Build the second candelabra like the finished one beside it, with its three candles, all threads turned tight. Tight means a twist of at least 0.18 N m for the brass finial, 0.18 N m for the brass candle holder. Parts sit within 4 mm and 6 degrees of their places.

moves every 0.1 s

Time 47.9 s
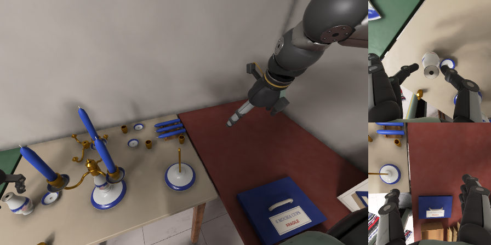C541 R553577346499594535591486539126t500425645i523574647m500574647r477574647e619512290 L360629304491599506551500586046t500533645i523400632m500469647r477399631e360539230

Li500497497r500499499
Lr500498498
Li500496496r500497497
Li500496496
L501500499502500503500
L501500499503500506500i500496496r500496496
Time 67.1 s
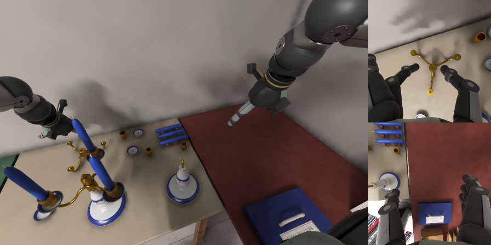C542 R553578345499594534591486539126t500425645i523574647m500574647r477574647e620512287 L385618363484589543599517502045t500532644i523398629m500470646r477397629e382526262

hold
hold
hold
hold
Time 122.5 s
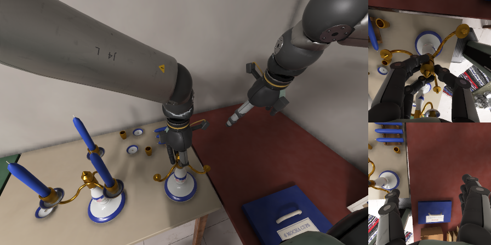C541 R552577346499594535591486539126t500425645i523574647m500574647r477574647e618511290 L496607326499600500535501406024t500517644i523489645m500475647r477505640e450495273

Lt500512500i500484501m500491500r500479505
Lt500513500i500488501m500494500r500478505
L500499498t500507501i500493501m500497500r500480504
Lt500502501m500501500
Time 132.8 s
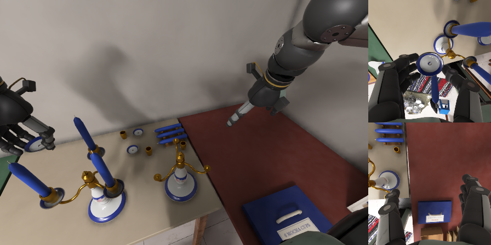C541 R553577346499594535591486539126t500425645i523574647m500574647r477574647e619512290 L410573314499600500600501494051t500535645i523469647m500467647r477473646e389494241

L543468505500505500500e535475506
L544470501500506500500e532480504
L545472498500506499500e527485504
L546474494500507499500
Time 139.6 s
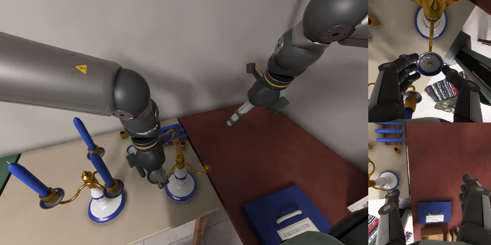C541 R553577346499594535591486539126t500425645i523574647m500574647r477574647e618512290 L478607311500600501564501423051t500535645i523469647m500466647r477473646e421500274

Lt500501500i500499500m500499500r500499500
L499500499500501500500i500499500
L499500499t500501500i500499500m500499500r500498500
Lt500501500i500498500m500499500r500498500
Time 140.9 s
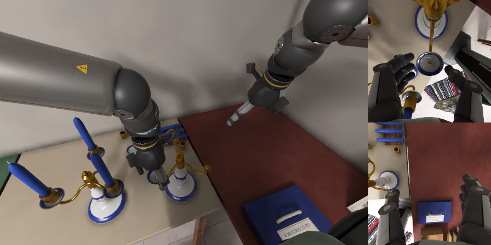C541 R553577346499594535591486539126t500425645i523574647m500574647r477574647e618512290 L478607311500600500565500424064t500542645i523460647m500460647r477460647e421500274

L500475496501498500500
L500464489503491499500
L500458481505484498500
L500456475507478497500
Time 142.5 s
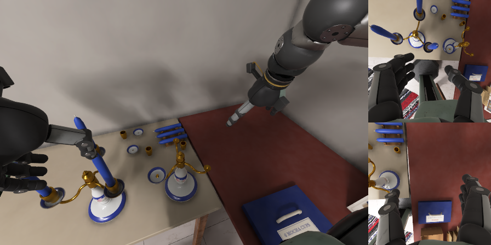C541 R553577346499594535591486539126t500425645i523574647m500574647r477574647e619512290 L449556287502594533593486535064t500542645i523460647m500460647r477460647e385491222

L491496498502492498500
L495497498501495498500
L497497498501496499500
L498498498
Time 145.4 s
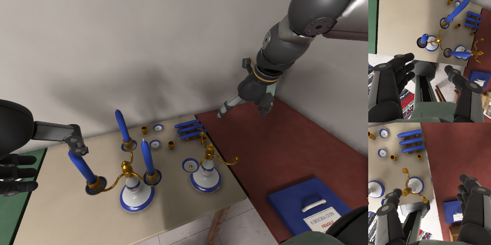C541 R544576350496594535598497520119t500431645i523567647m500567647r477567647e614509294 L447554287501594535589483542064t500542645i523460647m500460647r477460647e384492220

R455514516501519512500t500510500i500489500m500489500r500489500
R453517516502518512500t500508500i500489500m500489500r500489500
R453518515501517512500t500507499i500489499m500489499r500489499
R453518515501516512500t500506499i500489499m500489499r500489499e467496525
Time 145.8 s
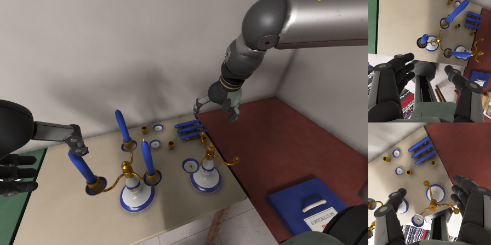C541 R523584357490592538599514493095t500440645i523553647m500553647r477553647e601505305 L447555287501594535589483542064t500542645i523460647m500460647r477460647e384492219

R453519516500515511500t500506500i500489500m500489500r500489500e463497526
R454519516498514510500t500507499i500495500m500495500r500495500e462500525
R453520517496514509500t500509499i500494500m500494500r500494500
R453519518494514507500t500510500
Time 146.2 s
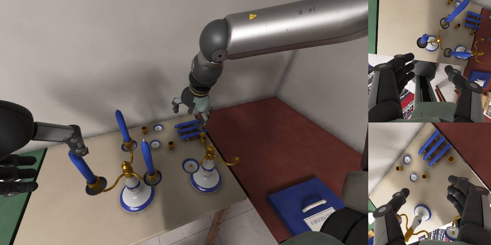C541 R503593365486592536592526471079t500448645i523545646m500545646r477545646e584505316 L447555287501594535589483542064t500542645i523460647m500460647r477460647e384492219

R453518517492514505500t500501500i500498500m500498500r500498500
R453519517490514503500t500512500i500491500m500491500r500491500
R455519517489514501500t500501500i500499500m500499500r500499500
R458520516488514499500t500504500
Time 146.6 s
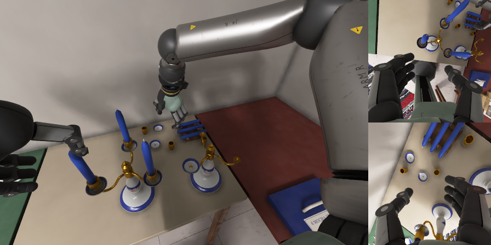C541 R483601372490597524583522448068t500454645i523540646m500540646r477540646e560510325 L447555286501594535589483542064t500542645i523460647m500460647r477460647e384492219

R463522514489513498500
R466526512489513498500i500502500m500502500r500502500
R471531511490512498500
R476535510492512497500
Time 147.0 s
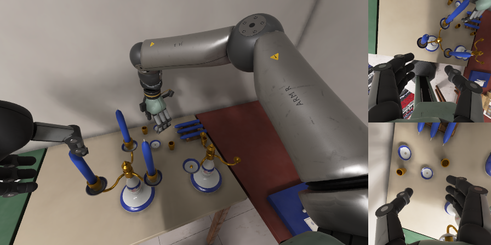C541 R469614377497600508571508430070t500455645i523542646m500542646r477542646e534522329 L447555286501594535589483542064t500542645i523460647m500460647r477460647e384492219

R481542508493512497500
R485545506494511498500
R492540504496509499500
R497533502498506500500
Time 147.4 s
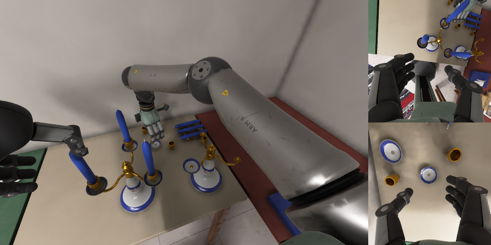C541 R463632379501600500560499420070t500455645i523542646m500542646r477542646e516540327 L447555286501594535589483542064t500542645i523460647m500460647r477460647e385492219

R500521501500504500500
R502514500500503500500
R502509499
R501506499
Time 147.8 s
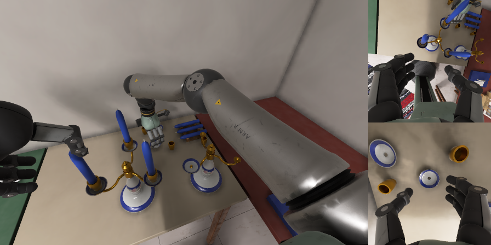C541 R462639380501600499557499418070t500455645i523542646m500542646r477542646e513546327 L447555286501594535589483542064t500542645i523460647m500460647r477460647e384492219

R501502499500500500500
hold
hold
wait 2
R503499499
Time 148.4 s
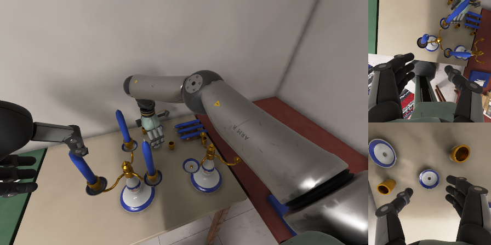C541 R462639380501600499557499418070t500455645i523542646m500542646r477542646e512547326 L447555286501594535589483542064t500542645i523460647m500460647r477460647e384492219

hold
hold
hold
R502507498
R502516497
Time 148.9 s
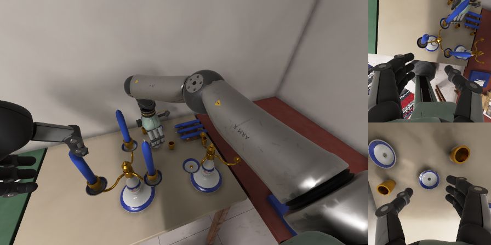C541 R463640380501600499557499418070t500455645i523542646m500542646r477542646e513547327 L447555286501594535589483542064t500542645i523460647m500460647r477460647e384492219

R502519497
R502516498
R502513498
R501508499
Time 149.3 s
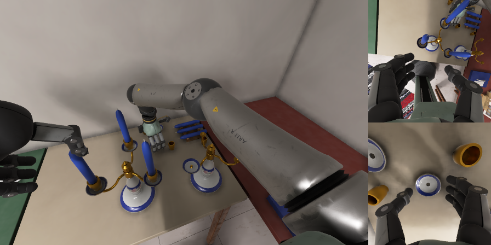C541 R463648379501600499557499418070t500455645i523542646m500542646r477542646e512552327 L447555286501594535589483542064t500542645i523460647m500460647r477460647e384492219

R501505499
R502503499
R502501499
hold
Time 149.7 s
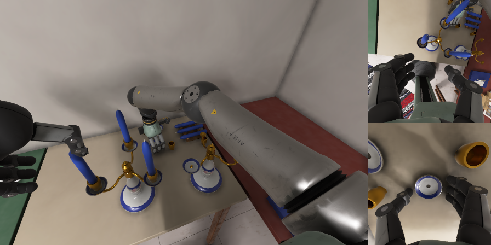C541 R463650379501600499557499418070t500455645i523542646m500542646r477542646e512554327 L447555286501594535589483542064t500542645i523460647m500460647r477460647e384492219

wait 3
R502500499t500502500i500498500m500498500r500498500
Rt500505500i500495500m500495500r500495500
Rt500509500i500491500m500491500r500491500
Rt500511500i500489500m500489500r500489500
Rt500512500i500489500m500489500r500489500
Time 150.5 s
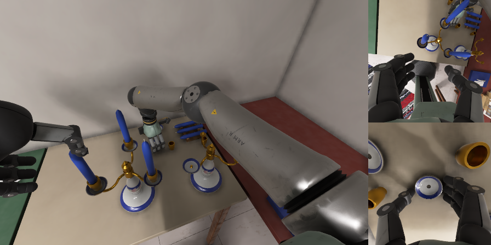C541 R463650380501600499557499418057t500460645i523535646m500535646r477535646e512554327 L447555286501594535589483542064t500542645i523460647m500460647r477460647e384492219

Rt500511500i500495500m500495500r500495500
Rt500499500i500495500m500501500r500495500
Rt500503499i500500499m500497499r500501500
Rt500506499i500498500m500494499r500499500
Rt500510498i500497499m500493499r500498499
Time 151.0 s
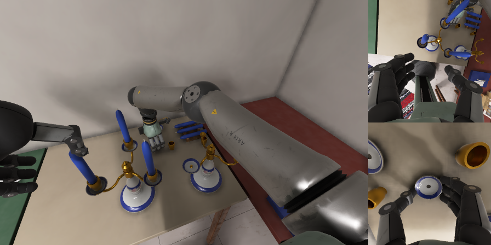C541 R463650380501600499557499418052t500464645i523530646m500533646r477529646e512553327 L447555286501594535589483542064t500542645i523460647m500460647r477460647e384492219

hold
Ri500496499m500493499r500497499
Rm500492499r500498500
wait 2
R501487498
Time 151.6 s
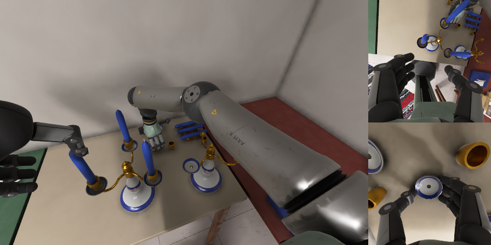C541 R463650379501600499557499418051t500465645i523530646m500533647r477526646e512554327 L447555286501594535589483542064t500542645i523460647m500460647r477460647e384492219

R502474497500501500500
R506460496500503500500
R512453492500504500500
R519451487500506501500
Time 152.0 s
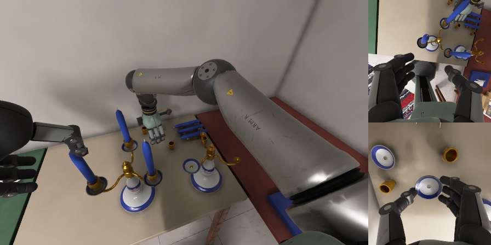C541 R466632377501600500553499415051t500465645i523530646m500533647r477526646e518542329 L447555286501594535589483542064t500542645i523460647m500460647r477460647e384492219

R526454482499507500500
R532458478499508500500
R535463476499508500500e547468502
R537468474499509500500e545468497
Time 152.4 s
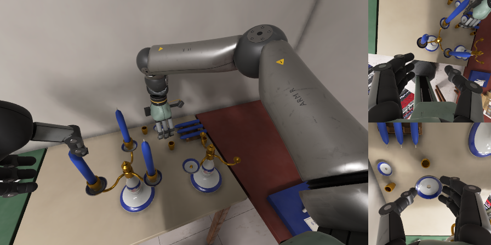C541 R479615368500600499543499410051t500465645i523530646m500533647r477526646e539527332 L447555286501594535589483542064t500542645i523460647m500460647r477460647e384492219

R538470473499509500500e545473495
R538472472499508500500e543474491
R538472472499507500500e542475488
R539471472499506500500e542479486
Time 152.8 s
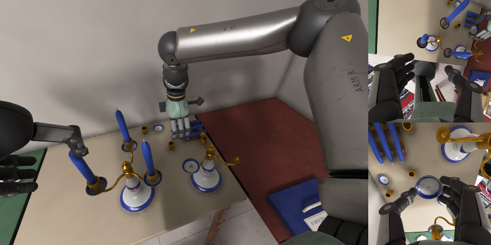C541 R496603356500600499532500405051t500465645i523530646m500533647r477526646e560514328 L447555286501594535589483542064t500542645i523460647m500460647r477460647e384493219

R539471472499506500500e540478481
R539472472499506499500e539479478
R538472472499505499500e537480476
R538472473499505500500e536482473
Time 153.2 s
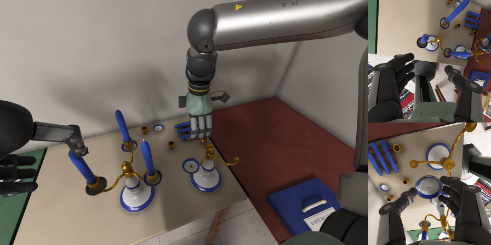C541 R513591344500600499524499403051t500465645i523530646m500533647r477526646e578505318 L447555286501594535589483542064t500542645i523460647m500460647r477460647e384492219

R539473473499506500500e538488473
R540478471499507499500e539497476
R541486471499508499500e540505479
R536507474499510499500e536515487
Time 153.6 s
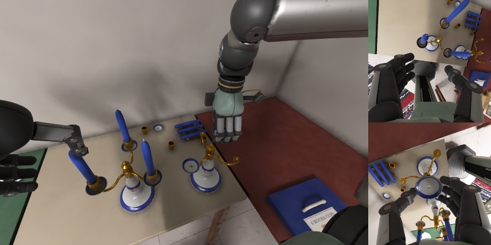C541 R530584333499600499513499401051t500465645i523530646m500533647r477526646e597504307 L447555287501594535589483542064t500542645i523460647m500460647r477460647e384492219

R529526479499511500500e528521494
R517533487499509500500
R507529494499506499500
R502522497499503499500
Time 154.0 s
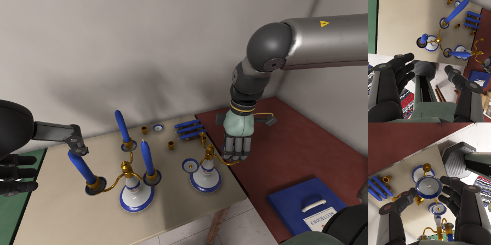C541 R536597328500600498501498400051t500465645i523530646m500533647r477526646e605512307 L447555287501594535589483542064t500542645i523460647m500460647r477460647e383492219

R500515498500502500500
R500509498
R501505498500501500500
R500503499
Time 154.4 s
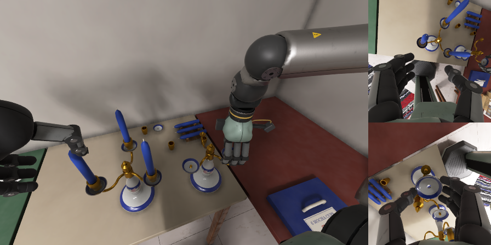C541 R537601328500600498499498400051t500465645i523530646m500533647r477526646e606514308 L447555287501594535589483542064t500542645i523460647m500460647r477460647e384492219

hold
hold
hold
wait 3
R499499499
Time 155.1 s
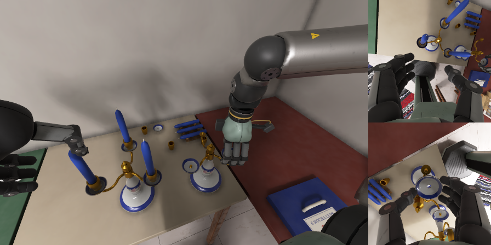C541 R536601328500600498499498400051t500465645i523530646m500533647r477526646e606514308 L447555287501594535589483542064t500542645i523460647m500460647r477460647e384492219

hold
hold
hold
R508502499
R516504500
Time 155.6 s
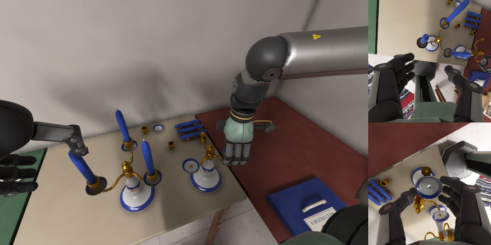C541 R539602328500600498499498400051t500465645i523530646m500533647r477526646e607515308 L447555287501594535589483542064t500542645i523460647m500460647r477460647e384492219

R517504501
R513502501
R508501500
R505501499
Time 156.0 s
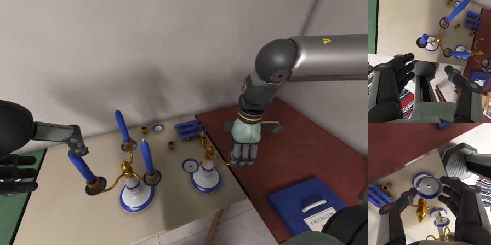C541 R543603329499600498499498400051t500465645i523530646m500533647r477526646e611519306 L447555287501594535589483542064t500542645i523460647m500460647r477460647e383492219

hold
hold
R500499499
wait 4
R500500499
hold
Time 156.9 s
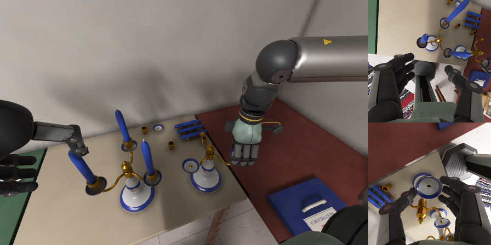C541 R544604329500600498499498400051t500465645i523530646m500533647r477526646e612519306 L447555287501594535589483542064t500542645i523460647m500460647r477460647e384492219

R500500499
R500500499
R500501499
hold
hold
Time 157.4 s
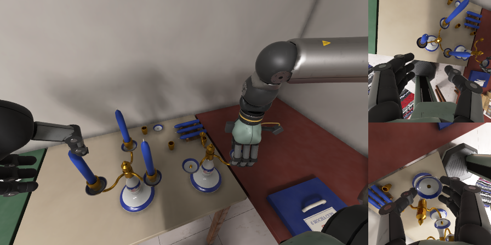C541 R544604329500600498499498400051t500465645i523530646m500533647r477526646e612520306 L447555287501594535589483542064t500542645i523460647m500460647r477460647e384492219

R500500499
hold
hold
hold
R500502498
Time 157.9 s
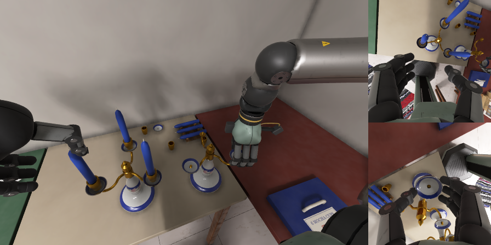C541 R544605329500600498499498400051t500465645i523530646m500533647r477526646e612520306 L447555287501594535589483542064t500542645i523460647m500460647r477460647e384492219

R500504498
R500504499e499498500
R500503499
hold
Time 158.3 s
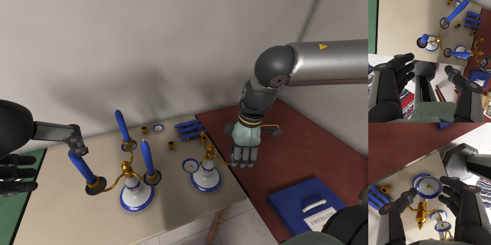C541 R544607329500600498499498400051t500465645i523530646m500533647r477526646e612520306 L447554287501594535589483542064t500542645i523460647m500460647r477460647e384492219

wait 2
Rt500504499i500498500m500496499
R500499499500499500500t500499500i500499500m500499500
Ri500501500m500501500r500501500
R499499499500501500500t500499500i500501500
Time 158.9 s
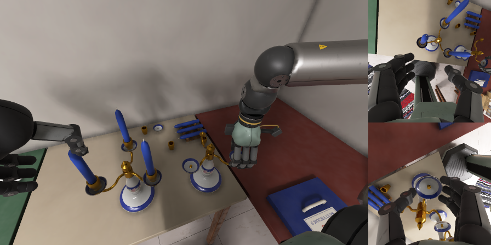C541 R544607329500600498500498400054t500463645i523530646m500534647r477526646e612520306 L447554287501594535589483542064t500542645i523460647m500460647r477460647e384492219

Ri500502500m500501500r500502500
Rt500499500i500502500m500502500r500502500
Rt500495500i500505500m500505500r500506500
Rt500493500i500508500m500506500r500511500
